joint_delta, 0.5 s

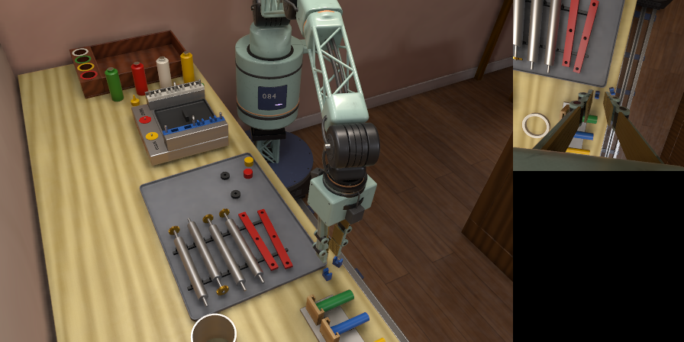R joints 0 61 49 0 72 158, 1070 6 105, -2 -1 -100, -39 92 0, 28. Torso joints 34. Base. Camera 1701 -249 980, -73 8 -68, 11 99 0

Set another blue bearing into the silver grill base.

R498517502503466516500 B500500500
